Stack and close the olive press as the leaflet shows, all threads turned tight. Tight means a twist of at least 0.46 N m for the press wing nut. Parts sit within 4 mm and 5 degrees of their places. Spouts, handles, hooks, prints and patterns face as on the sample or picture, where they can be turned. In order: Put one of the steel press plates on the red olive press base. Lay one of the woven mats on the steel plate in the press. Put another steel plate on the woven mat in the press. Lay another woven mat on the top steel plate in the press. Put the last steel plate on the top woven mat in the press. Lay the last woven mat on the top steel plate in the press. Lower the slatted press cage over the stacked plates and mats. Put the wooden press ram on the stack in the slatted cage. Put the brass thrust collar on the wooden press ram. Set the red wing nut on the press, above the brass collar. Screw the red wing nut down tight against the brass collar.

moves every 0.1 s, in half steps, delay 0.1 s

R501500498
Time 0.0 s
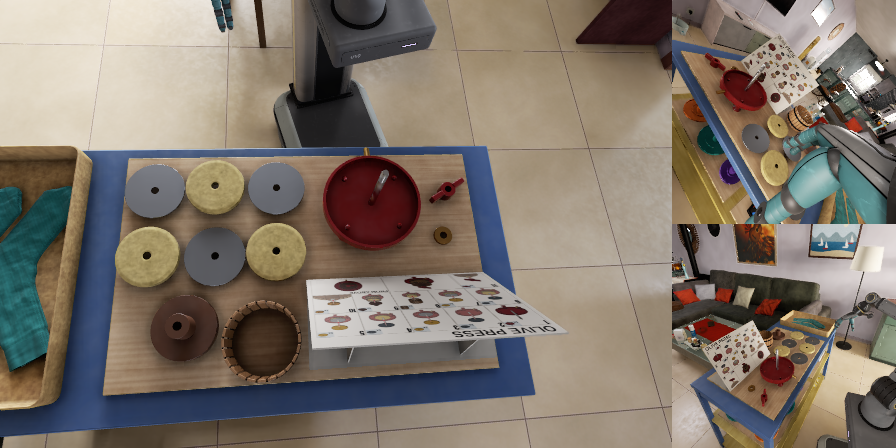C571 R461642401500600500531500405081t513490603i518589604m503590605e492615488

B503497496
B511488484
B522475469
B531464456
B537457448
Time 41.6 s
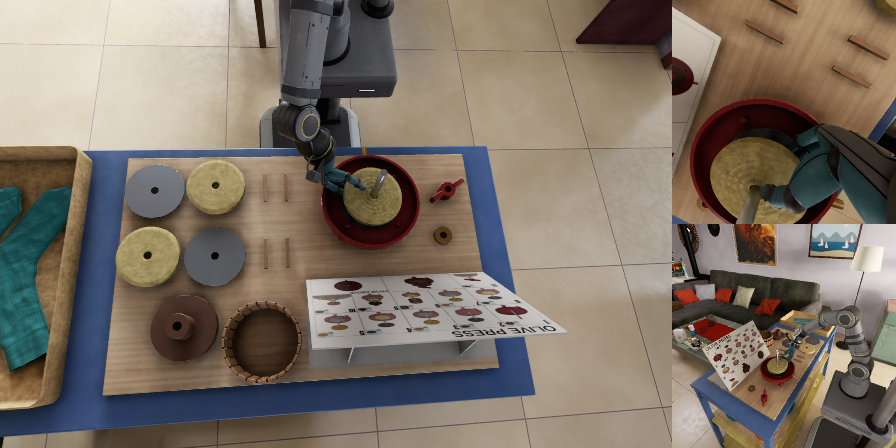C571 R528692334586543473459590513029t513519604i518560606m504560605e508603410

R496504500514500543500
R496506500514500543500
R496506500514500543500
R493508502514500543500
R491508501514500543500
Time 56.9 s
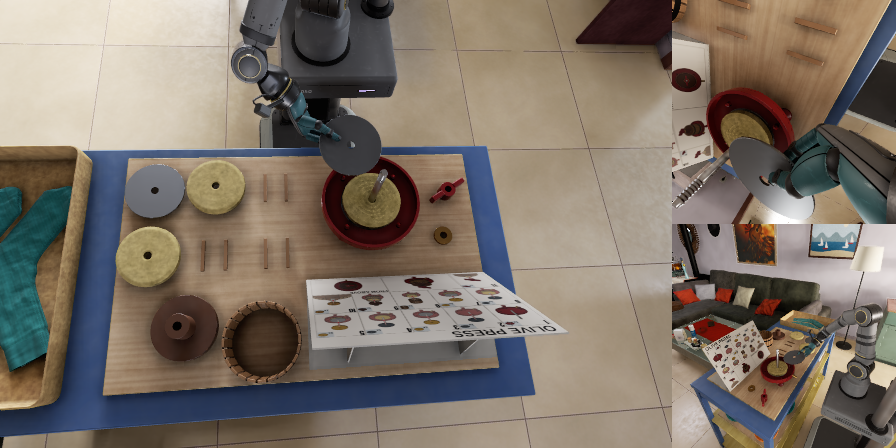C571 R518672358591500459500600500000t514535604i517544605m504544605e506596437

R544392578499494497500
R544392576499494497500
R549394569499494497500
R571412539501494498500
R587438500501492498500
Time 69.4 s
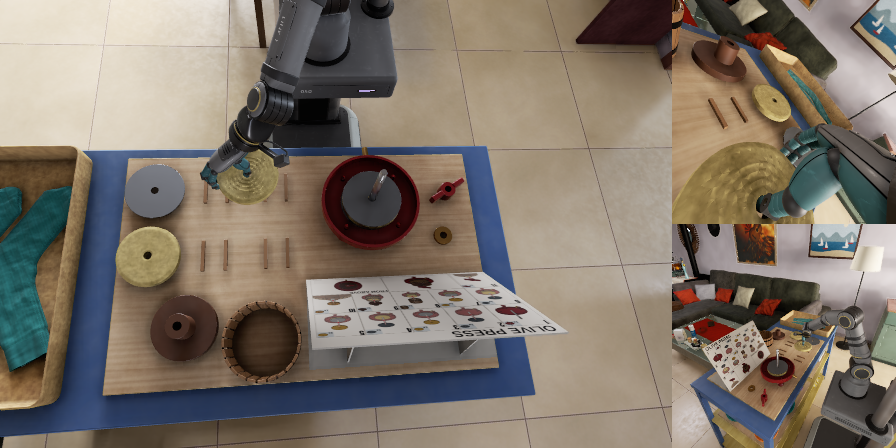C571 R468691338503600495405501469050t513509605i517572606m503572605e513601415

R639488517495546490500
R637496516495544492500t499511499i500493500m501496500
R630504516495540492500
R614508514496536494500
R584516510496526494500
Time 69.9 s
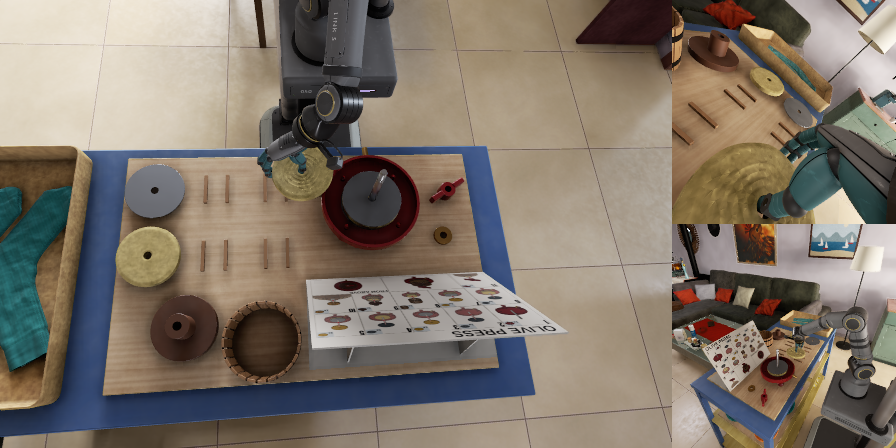C571 R494689341506599489400506497050t512509604i518572606m503572605e517600417

R556524506498518495500
R530532500
R513534499
R505524498
hold
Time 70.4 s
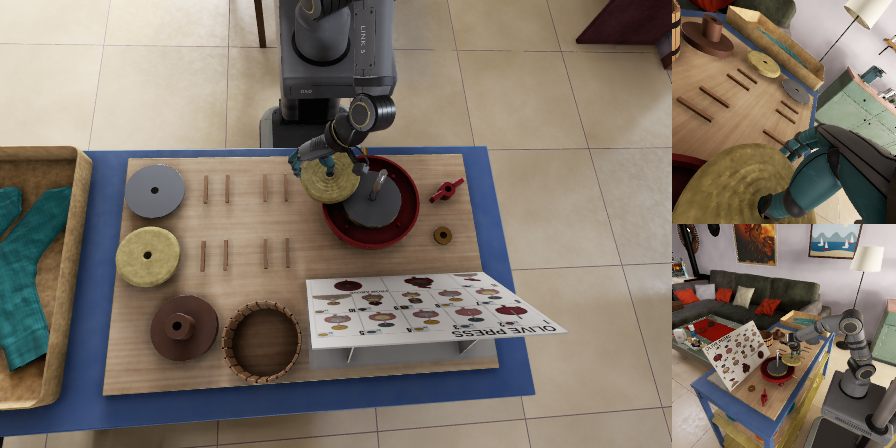C571 R506694343507599486401509510050t511509604i518572606m504572606e522603414

Rt502511499m500495499
R498500499
hold
hold
hold
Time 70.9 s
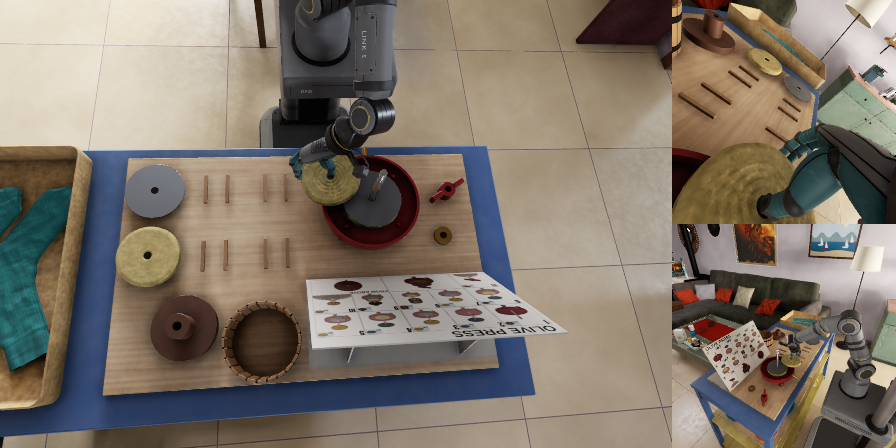C571 R507695343507599486401509510050t512509605i518572606m503572605e522603414

hold
R498500499
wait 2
R498500499t500506500i500497500m500498500
Rt500501500i500499500m500499500
Rt500499500i500501500m500501500
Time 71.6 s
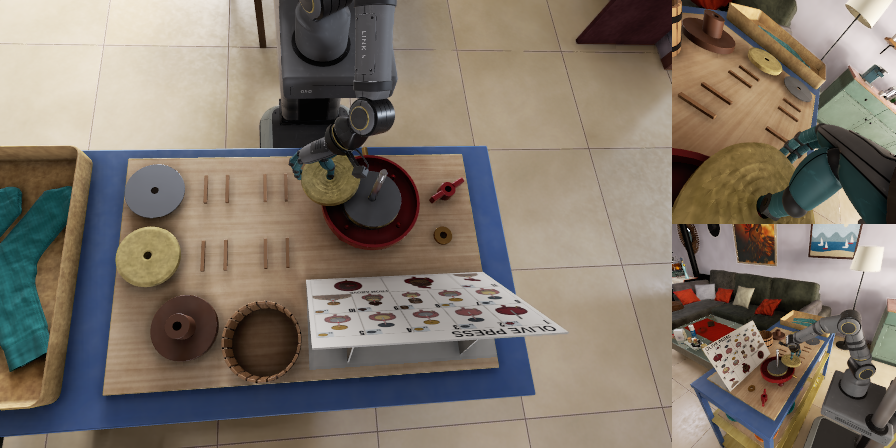C571 R506695343507599486401509510051t512509605i518572606m503572605e522603413

Rt500499500i500502500m500502500
Rt500498500i500503500m500503500
Rt500497500i500503500m500503500
Rt500496500i500503500m500503500
Rt500496500i500501500
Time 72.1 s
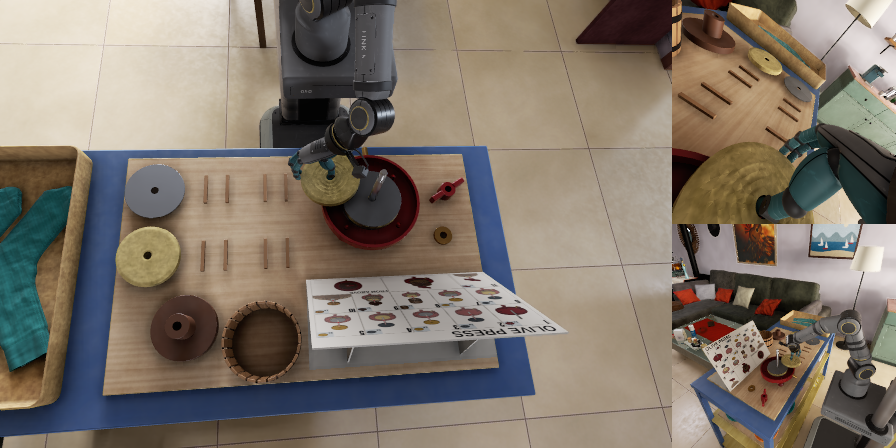C571 R506695343507599486401509510058t512505605i518575606m503575605e522603413

R496498499502500494500m500501500
R494496498505498487500
R490494498507498475500
R487494500511496464500
R485494499511496457500t501505500i500496500m500494500
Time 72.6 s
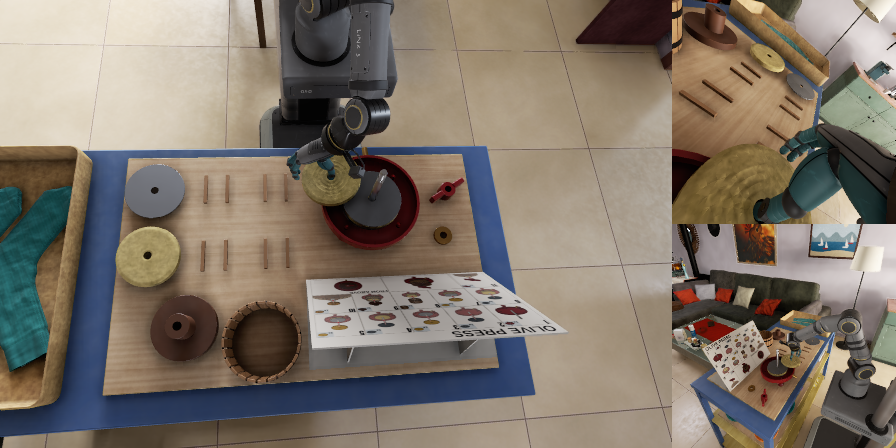C571 R506695342513598489401514509062t512502605i518576606m503577605e521602414

R483494500510498455500t501511500i500491500m500489500
R482498502503502450500t500511500i500490500m500488500
R479506509497510445500t500511500i500490500
R478514513490514441500t500503500i500495500m500495500
R477518515486518439500t500502500i500495500m500496500
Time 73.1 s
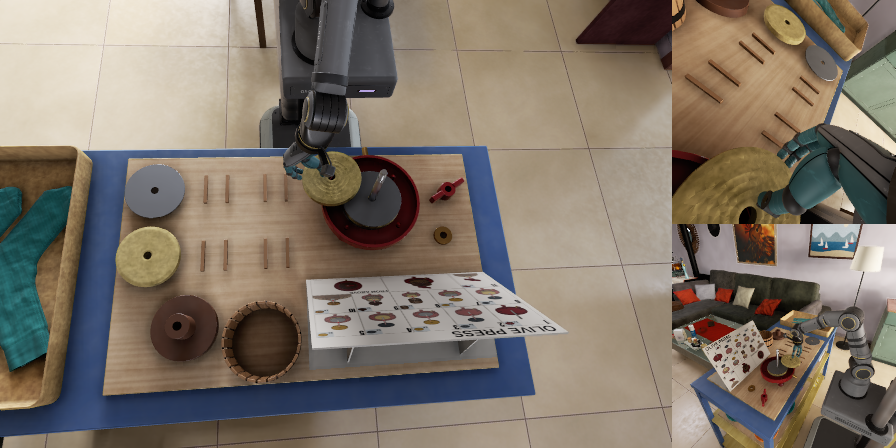C571 R504694343545589494412545511040t513513605i518566606m503565605e514601414

R477518515485520437500m500499500
R477518515487520438500t500508499i499493499m500497499
R479518516485520437500t500501500i500499500m500499500
R483518513484520439500t500501500i500501500
R491516512482518438500
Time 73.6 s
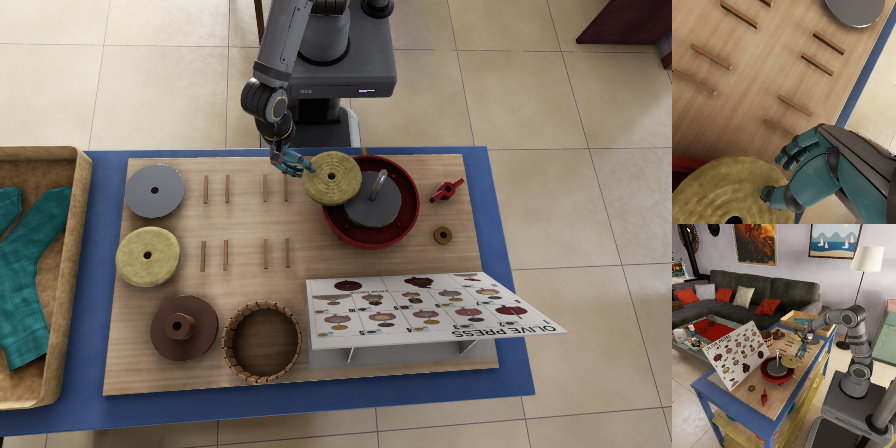C571 R500697346577560478442580515029t513519604i518558605m503561605e506602413

R502512507480516439500
R509508503477516440500
R515506501476516444500
R517504500479514452500
R523500496483510464500
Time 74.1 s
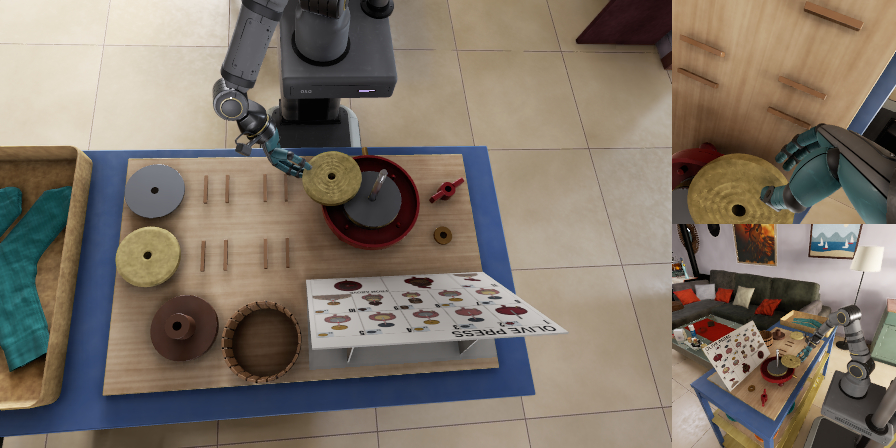C571 R502698347591515461487599506031t513518605i518561606m503561605e496607406

R529498490489506477500
R533496485
R531494486t500505500i500494500m500495500
hold
R508498496t500505500i500494500m500494500
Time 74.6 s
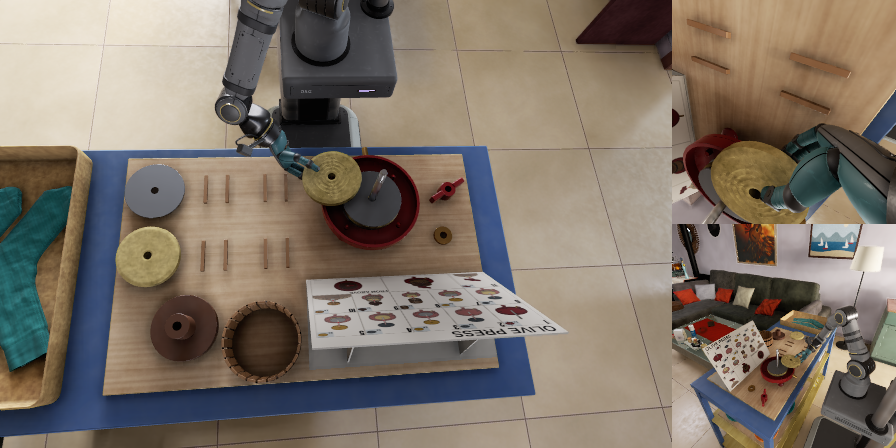C571 R507697345590500457500600500026t513520605i518558606m503559606e495608404

Rt500505500i500494500m500494500
Rt500504500i500494500m500494500
Rt500504500i500494500m500494500
Rt500500499i500498500
Rt501508498i500494498m500498499
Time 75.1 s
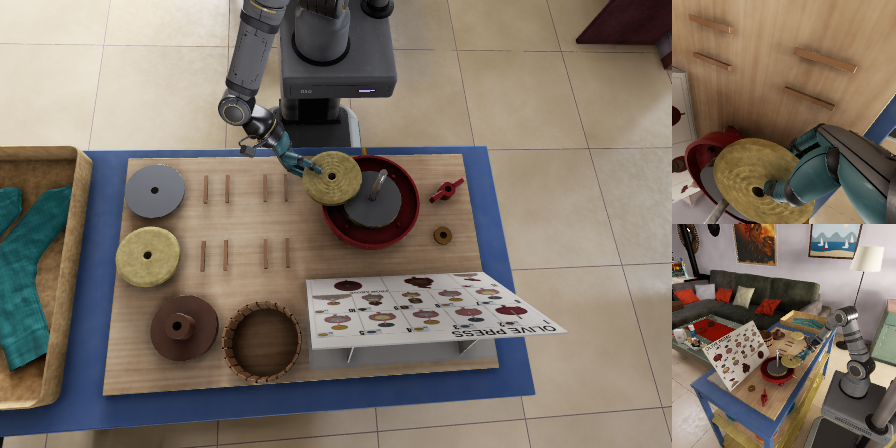C571 R508697345590500457500600500015t513524605i518551606m503551606e495608404

Rt501517495i499490496m500497498
Rt502523492i499487494m501495496
Rt502521492m501494497
Rt503521492i499486495m501493497
hold
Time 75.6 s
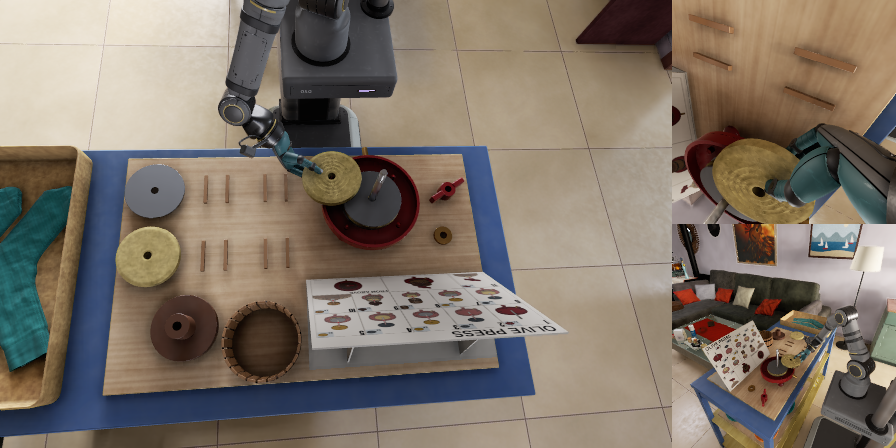C571 R508697345590500457500600500012t513526604i518550605m504551605e495608404

Rt502520493m500492497
hold
hold
R500474500
R500446500
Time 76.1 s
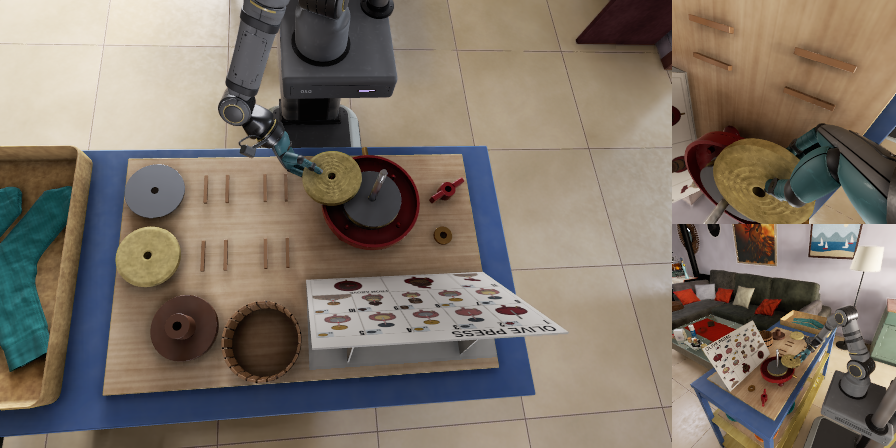C571 R508697345590500457500600500012t513526604i517550606m504551605e495607404

R501408498500496500500
R501382498499494497500
R501364496499492497500
R501358496499492497500
R507358494499490497500
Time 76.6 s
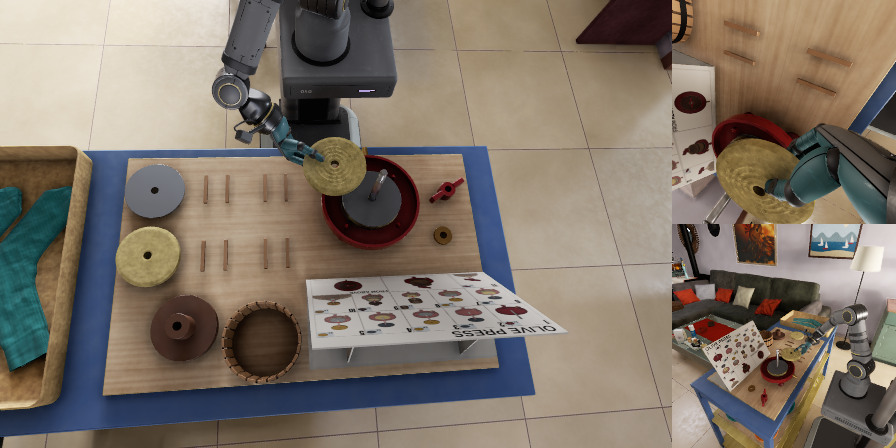C571 R508679345591500459501600500012t513526604i517550606m504550605e499601415

R515364488499490497500
R545394472500488496500
R576430456500488496500
R598474442500488496500
R598506442499492497500
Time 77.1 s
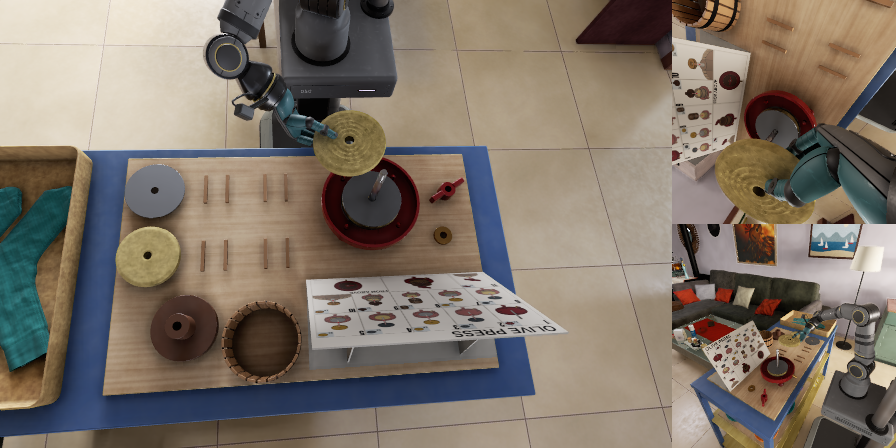C571 R514654341594498466502600500012t513526604i517550606m504550605e503598424

R574532455
R546544472498498499500
R522536487
hold
R501506498500500500500
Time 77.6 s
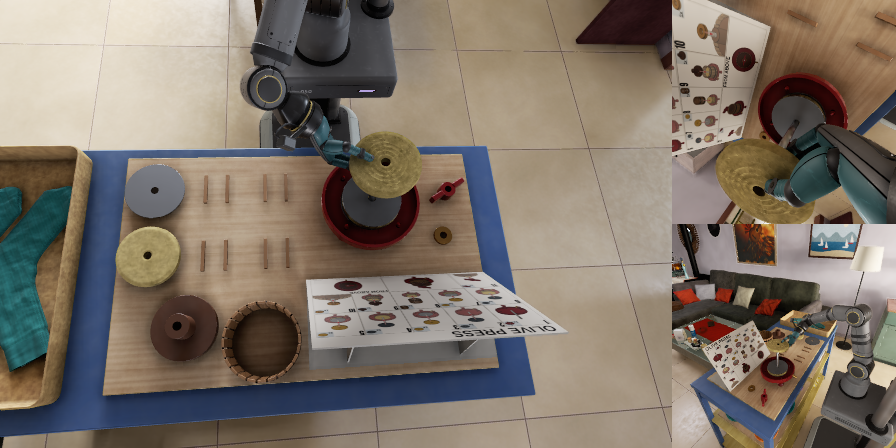C571 R529659333595497470503600499012t513526604i517550606m504550605e505600417

hold
hold
hold
R498502499502500507500
R499504497504500512500
R501508498505500515500
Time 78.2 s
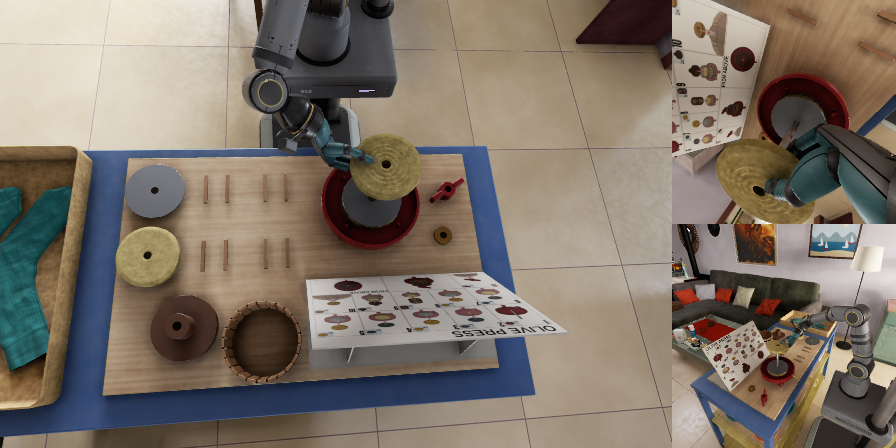C571 R529660333595497470503600499012t513526604i517550606m504550605e505600417

R501512498504500512500
R500518500
R498520499
R498516499501500503500
hold
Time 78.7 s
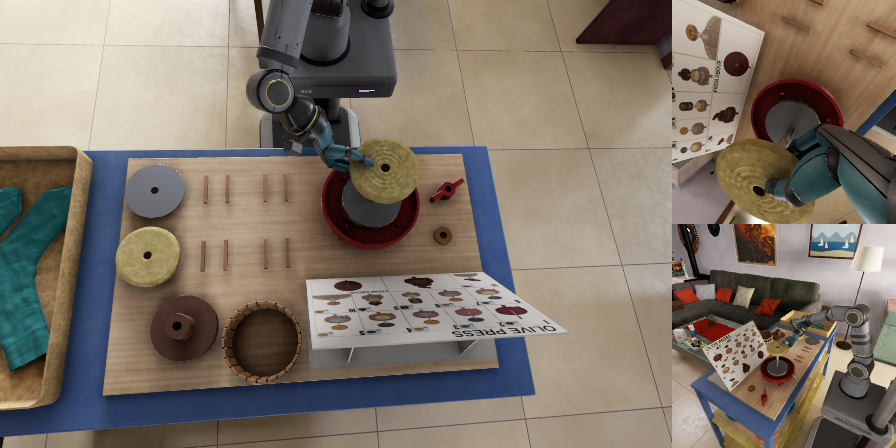C571 R529663333595505471495600502012t513526604i517550606m504550605e505600417

hold
hold
hold
R500520500500500504500
R500540500503500510500
R500562500505500515500
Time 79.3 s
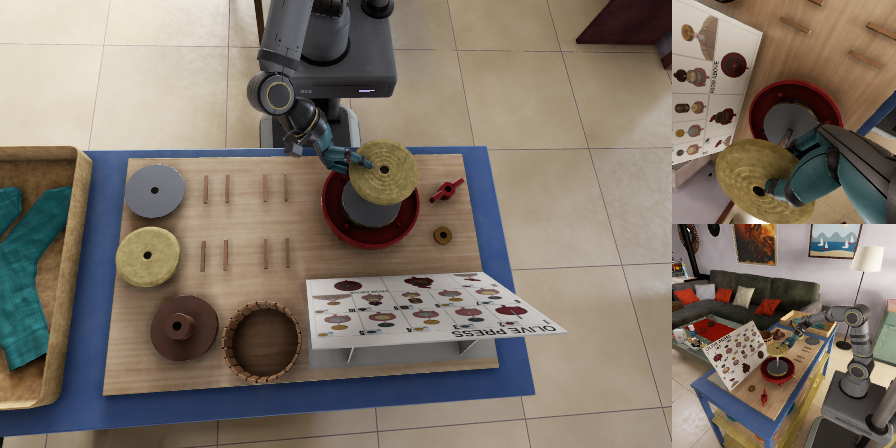C571 R529664333595507470494600502012t513526604i517550606m504550605e505600417

R499570497506500517500
R498576499506500517500
R500578500506500519500
R500572500506500517500
R500562500505500517500t502516495i500489496m500495498
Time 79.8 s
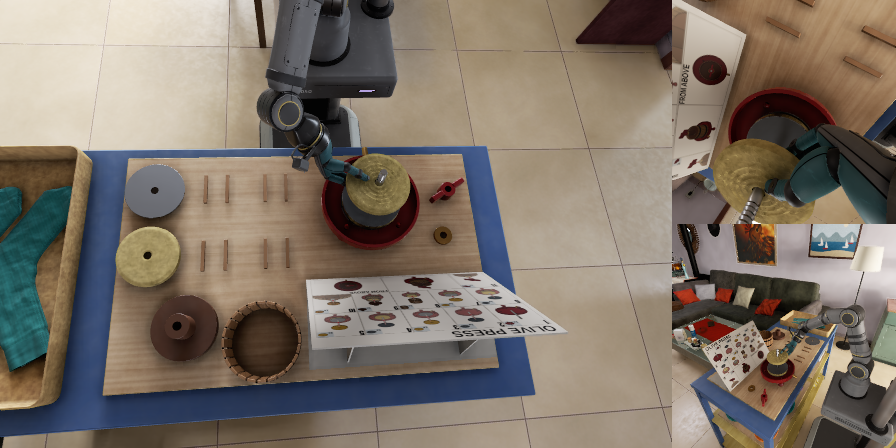C571 R529681333594520471481598506012t513526604i517550606m504550605e506603411

R500540500t501505499i500496499m500498500
R500518500t500499500i500501500m500501500
R500500500t500499500i499502500m500501500
R500494500t500499500i499502500m500502500
Rt500498500i500502500m500502500
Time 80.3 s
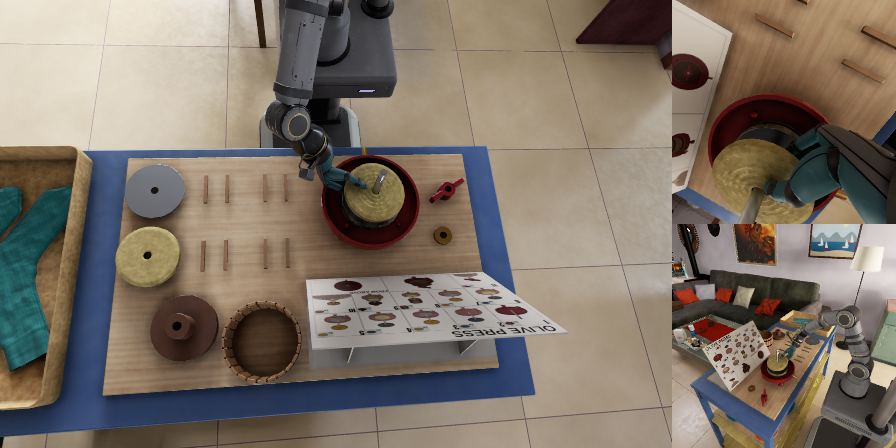C571 R529687333592526472475597508016t513524605i518551606m504552606e506603409

R500494500501500503500t500495499i500507499m500506499
R498496499505500510500t500494499i500508499m500507499
R496496500509500522500t500496500
R492498504511500534500i500503500m500503500
R492498505514500543500
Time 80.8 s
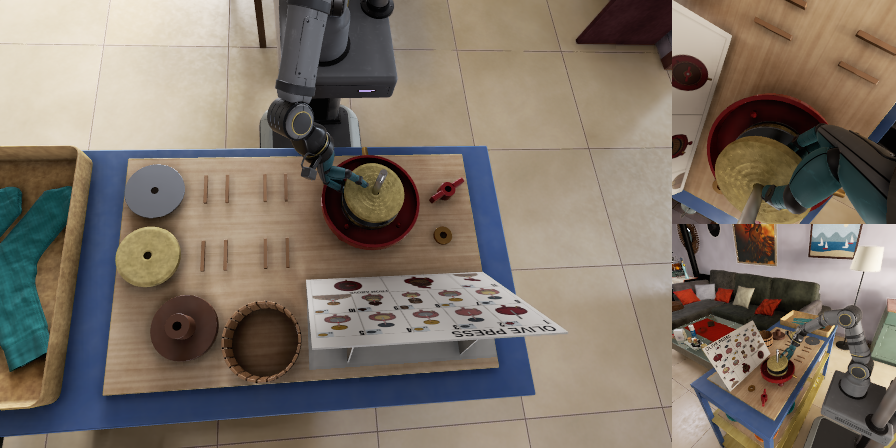C571 R529687333590533473468594510029t512518604i517560605m503560605e508603411

R490500505514500548500
R490502503516500549500t500501500
R487506501514502550500
R486510503514500548500
R481514506514500543500
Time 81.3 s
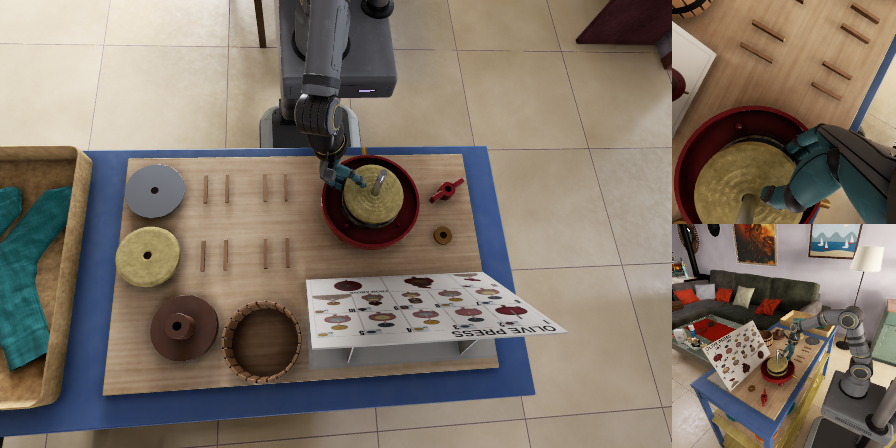C571 R526688334574564477439577519029t512518604i517560605m503560605e512602412

R476514506512500536500
R481510506508500524500
hold
hold
hold
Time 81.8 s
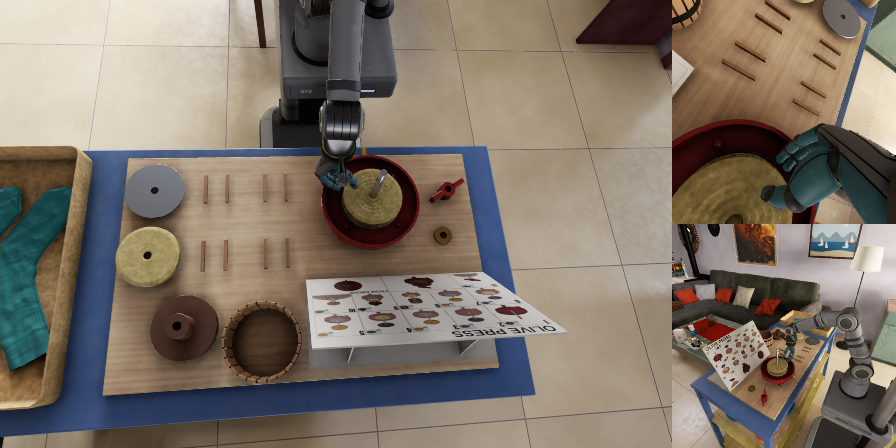C571 R523691336559579482425562524029t512519604i517560605m503560605e515603411

hold
R497484501503500510500
R491466501507500522500t500497500i500503500m500503500
R480450501511498534500t500491500i500508500m500509500
R463448501511496538500t500486500i500513500m500514500
R428468499508490535500t500485500i500514500m500514500
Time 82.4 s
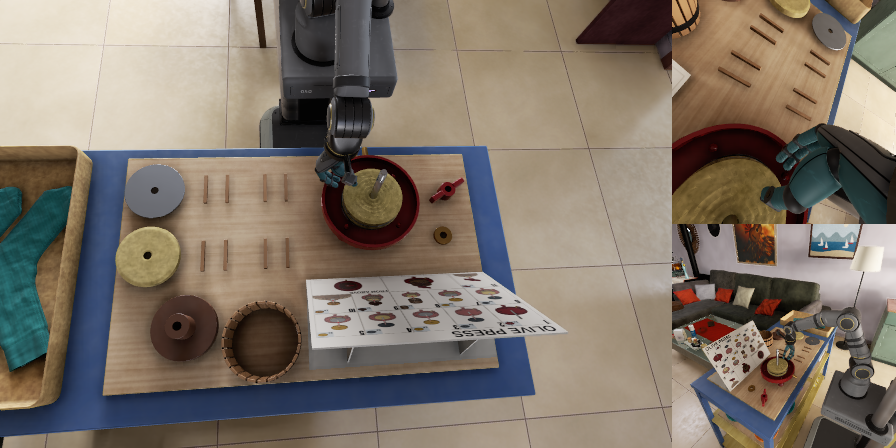C571 R521687336551584484419554525035t512516604i517564605m503563605e516603411

R396492498506484530500
R373512498504480523500
R365522497503478520500
R362524498502478518500
R360526498502478518500
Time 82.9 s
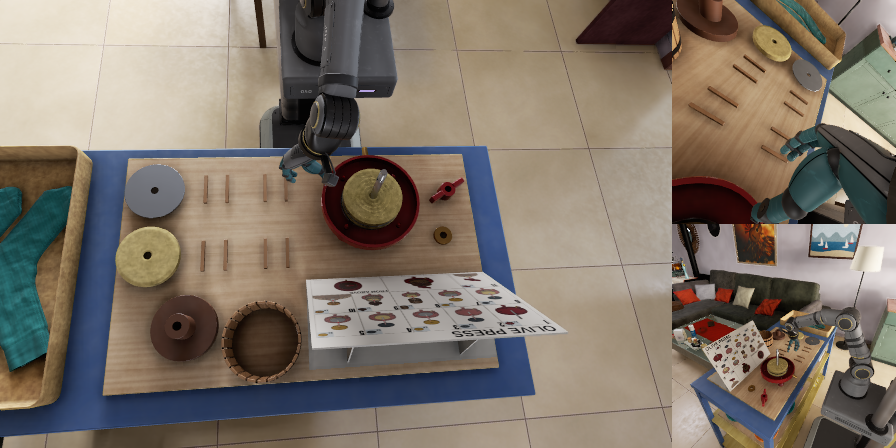C571 R501685336534594493408534518064t512501604i517577605m503577605e515603410

R360524498502478518500
R362524498502478518500
R365524497499478519500
R365524497499478519500
R365524497498476518500
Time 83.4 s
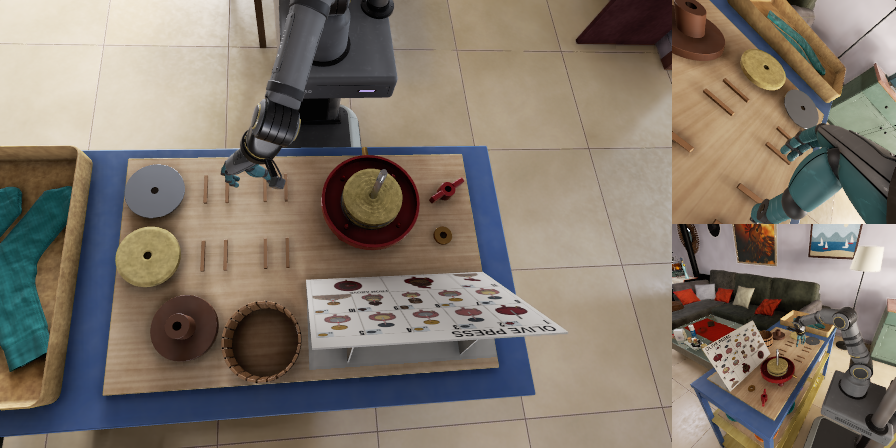C571 R469691335521598499402521501064t512501604i517577605m503577605e509606404

R362524498498476518500
R362526498496478518500
R362526498496478518500
R362526498496478518500
R364524499496478518500
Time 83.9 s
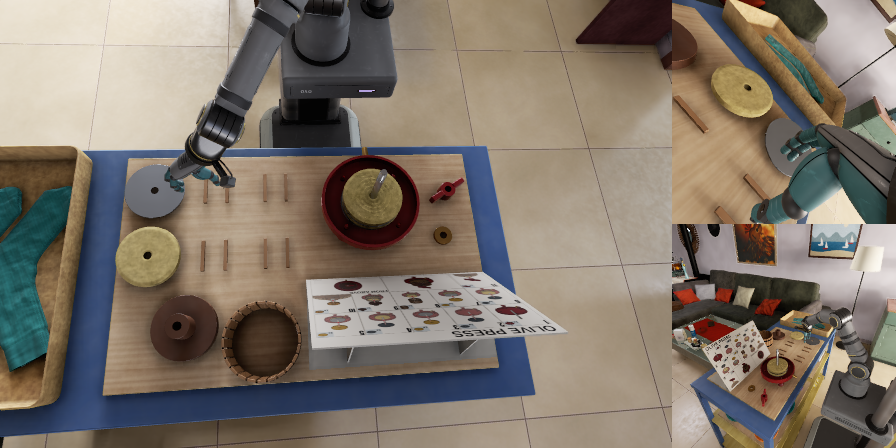C571 R440696335509600500402509484064t512501604i517577605m503577605e500611398

R366524500496478518500
R370524499496478518500
R387520499496482516500
R411516499495486513500
R448508498
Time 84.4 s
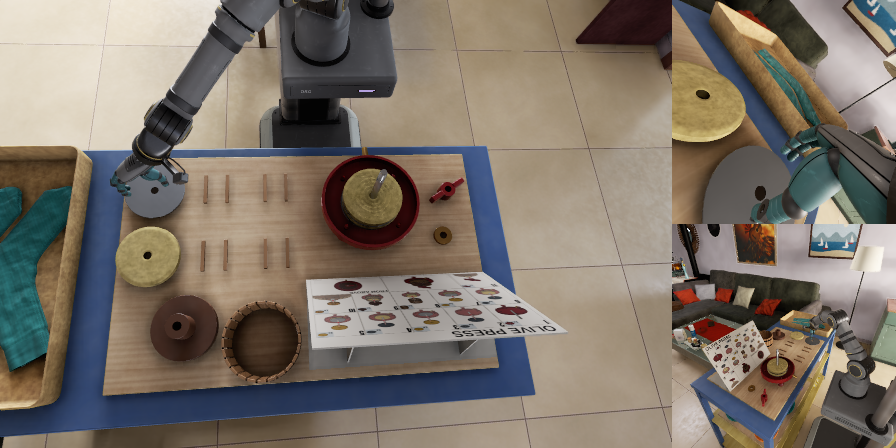C571 R415701334498600498404498471064t512501604i517577605m503577605e489618394

R475504499
R494502500499498502500
hold
hold
R501498498
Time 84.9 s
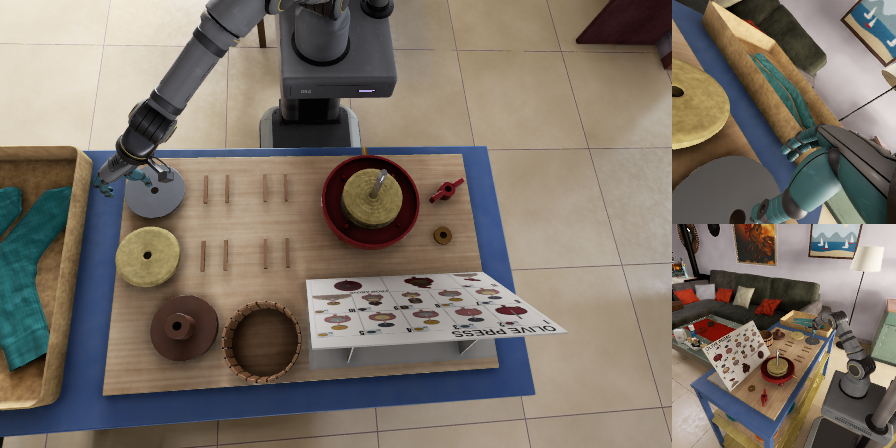C571 R408702334495600497406494467064t512501604i517577605m503577605e485620394

R501506498
R503520497502500501500
R505534498
R503538499
R502536501502500501500
R500534500
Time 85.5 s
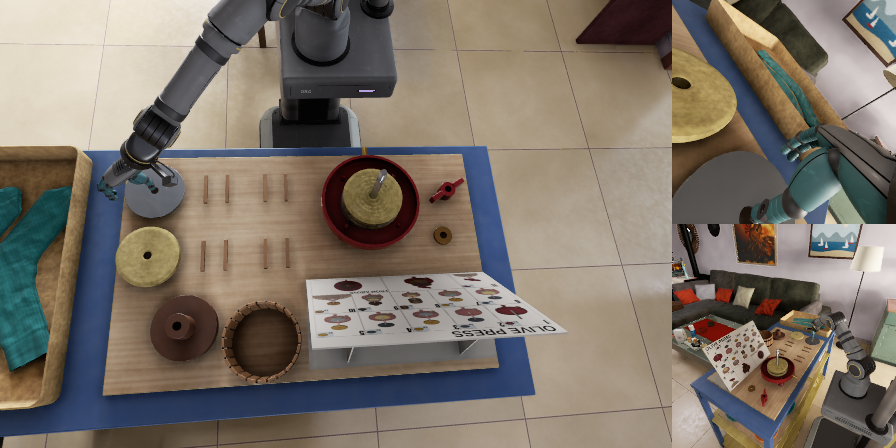C571 R408707334494600498406494467064t512501604i517577605m503577605e486623391

R503528499
R501518498
R500508500
hold
Rt500506500i500495500m500494500
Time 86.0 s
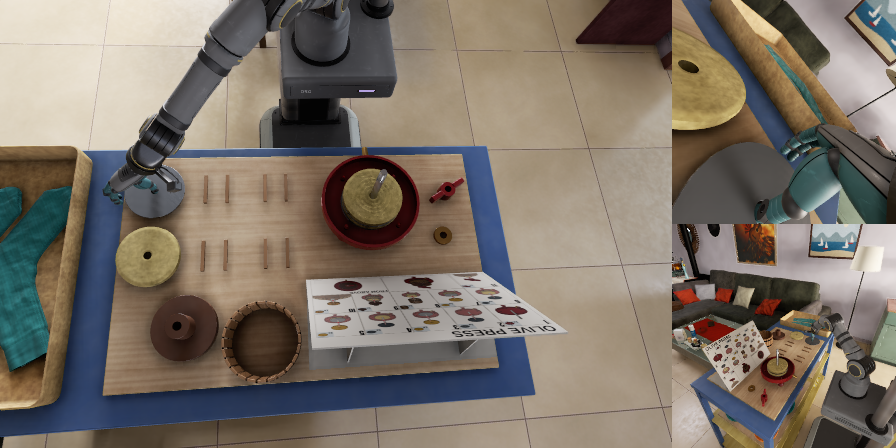C571 R409712334494600498406494467064t512501604i517577605m503577605e486625390

Rt500511500i500489500m500489500
Rt500512500i500488500m500488500
Rt500507500i500490500m500493500
Ri500499500m500501500
Rt501513499i500496499m500499499
Rt501521498i500491499m500496499
hold
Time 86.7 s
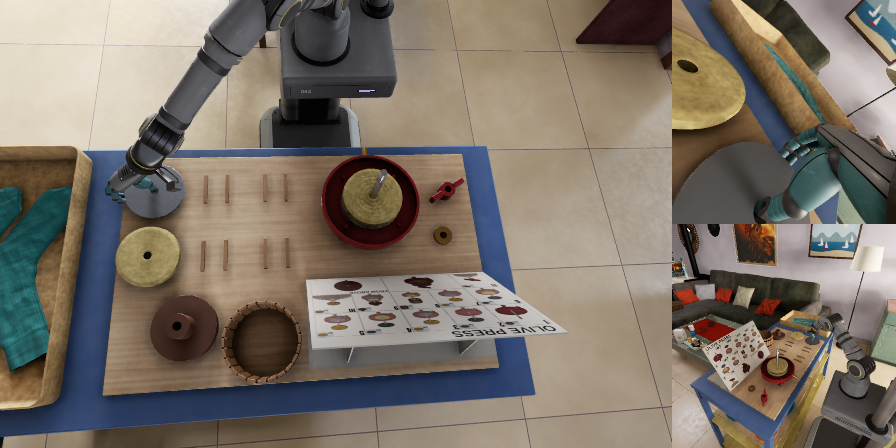C571 R409712334494600498406494467050t512507604i518569605m503570605e485625390

Rt501521498i499487499m500492499
R498500499499500502500
R498496499
R500492500t501522497
R500482500
R500468500
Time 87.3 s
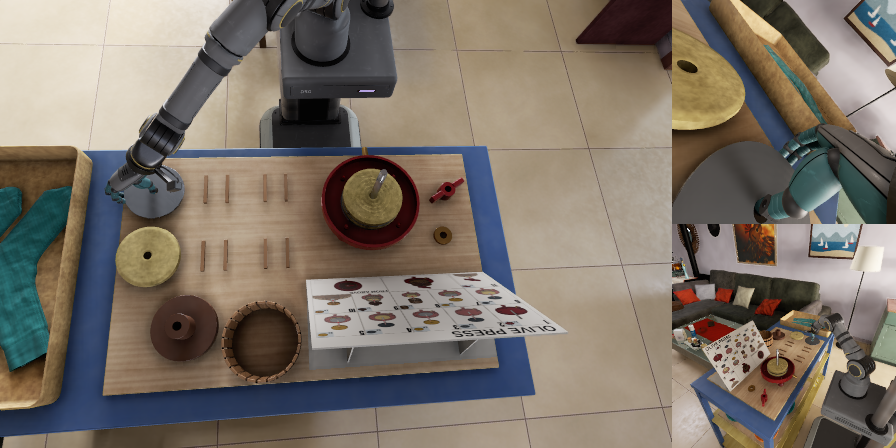C571 R408711334494600498406493467050t512507604i517569606m503569605e486624390

R500456500
R500446500
R500450500
R500466500
hold
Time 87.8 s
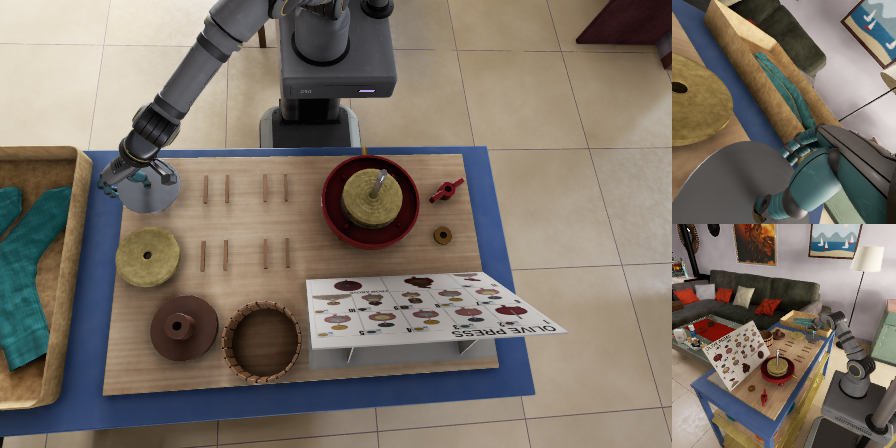C571 R408702334493600498406493467050t512507604i517569606m503569605e487620393

hold
hold
R502496501501500498500
hold
R513494494501498498500
R534492483501496498500
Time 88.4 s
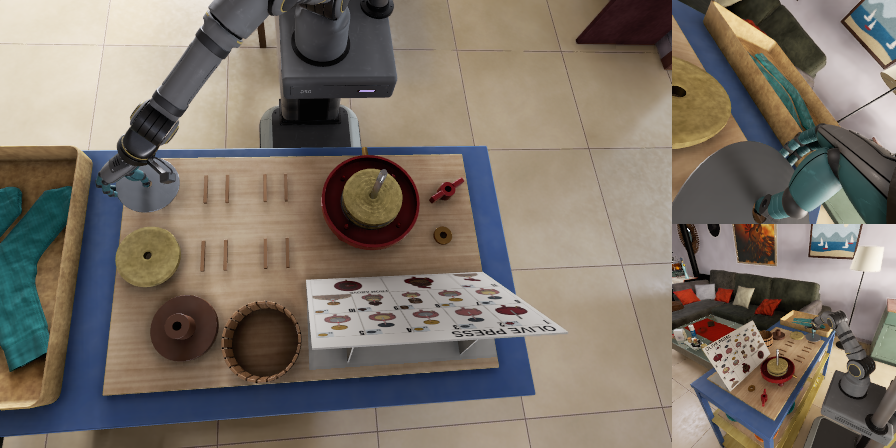C571 R408702334494600498406494467050t512507604i517569606m503569605e487620393

R566486467501490498500
R594482454501486498500
R615478442501484498500
R625476439501484498500
R627476438501482498500
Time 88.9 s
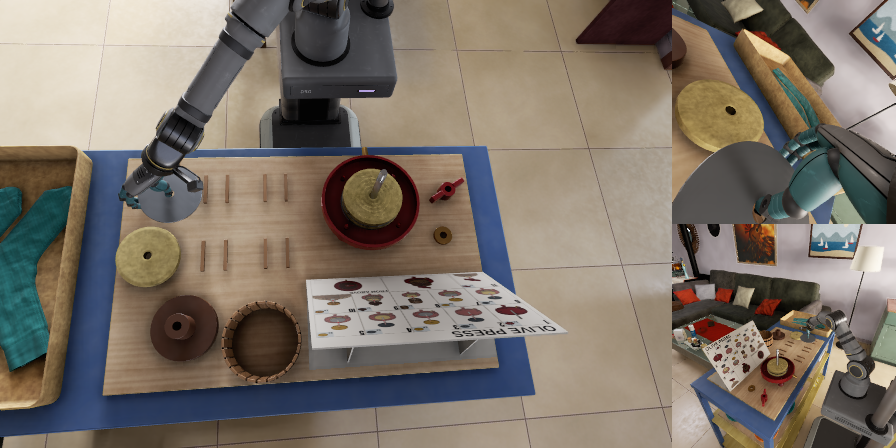C571 R427698325495600498409494458050t512507604i517569606m503569605e496616393

R629476439501482498500
R627476438501482498500e545488504
R627476438501482498500e540492502
R615476442501484498500e533496502
R596480452501486498500e528500500
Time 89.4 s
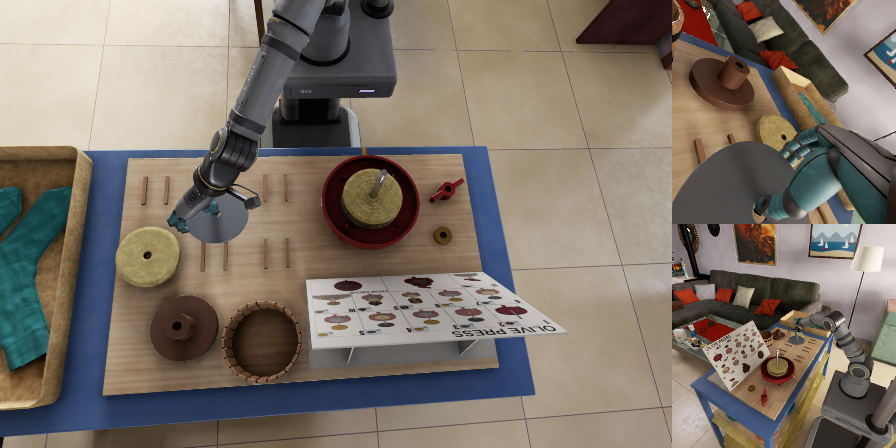C571 R454694312495600497415495447050t512507604i517569606m503569605e506614393

R567484467e518502498
hold
R513496494501498498500
R503498499
hold
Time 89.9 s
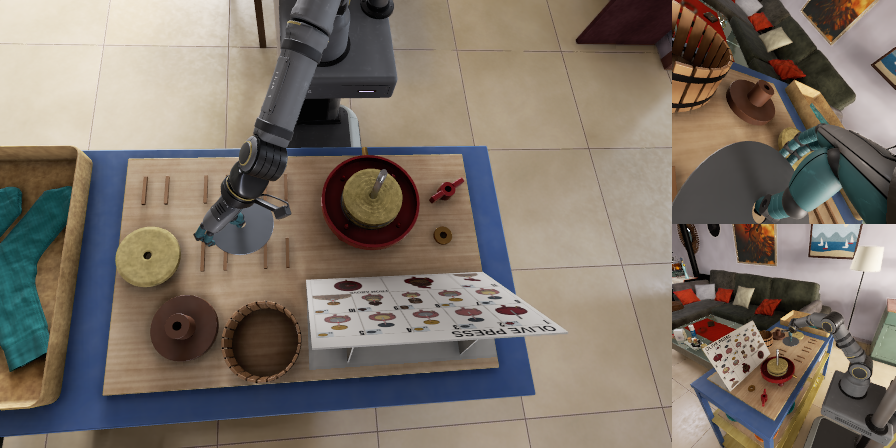C571 R462692308496600498417495444050t512507604i517569606m503569605e509614393

hold
hold
B502493500
B507481500
B512467500
Rt500521497i500487498m502492498 B517456500
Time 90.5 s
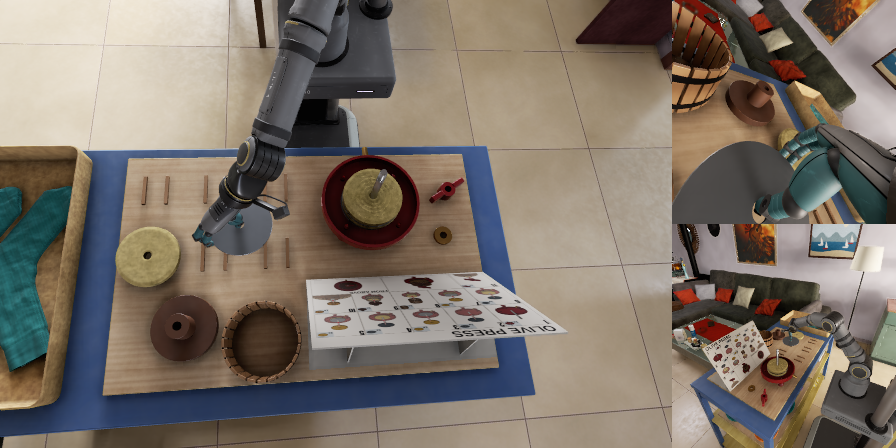C571 R458692306496600497418495444050t512507604i517569606m503569605e502614390

B520447500
B522441500
B523438500
B522440500
B520446500
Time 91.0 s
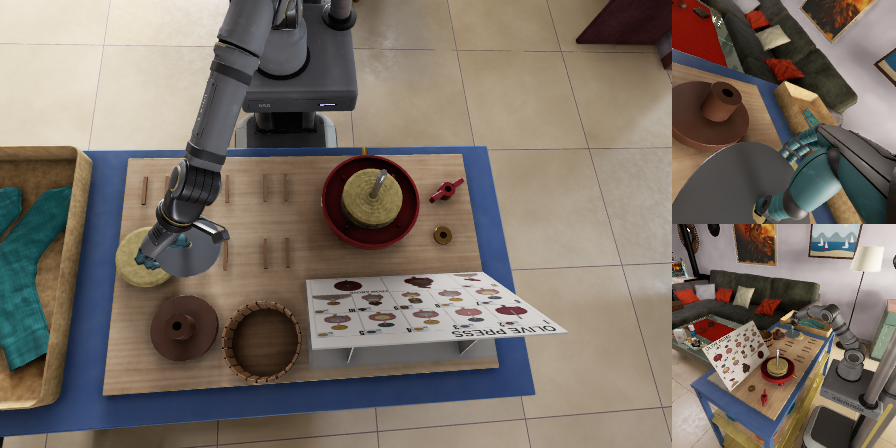C571 R434692295496600498418495444050t512507604i518568605m504569605e480614380

B517455500
B513466500
B508480500
hold
Rt502522498
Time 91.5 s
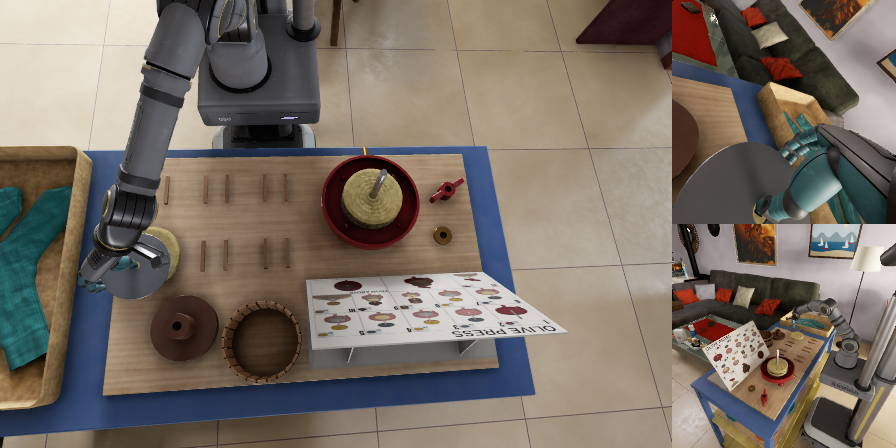C571 R413693285497600498417496444050t512507604i518569605m504569605e460614370

hold
hold
hold
hold
hold
